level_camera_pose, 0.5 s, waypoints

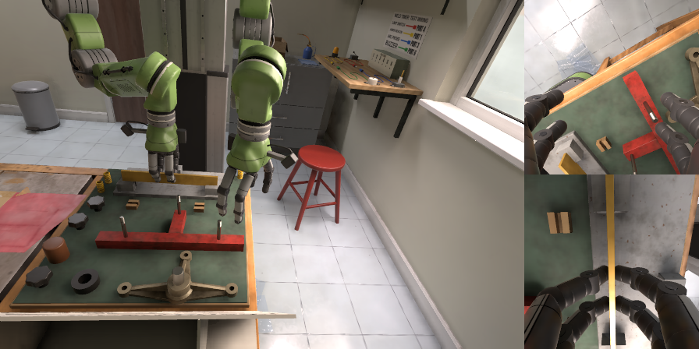R -201 421 584, -2 100 0, -8 0 100, 0, tips 18 -7 146, 18 8 146, -18 8 146, -18 -7 146. L 8 365 455, 0 100 0, -46 0 -89, 100, tips 18 58 147, 18 -58 147, -18 -58 147, -18 58 147. Base. Camera 487, 6 55 83, 99 -12 0
R450605396498600500492500600000t500500500i500500500m500500500r500500500 L502591364500600500454500411100t500500500i500500500m500500500r500500500 B500500500

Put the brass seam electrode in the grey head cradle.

R450606396500600500492500600000t500524486i500465477m500466477r500532480 Li500499500m500499500r500501500
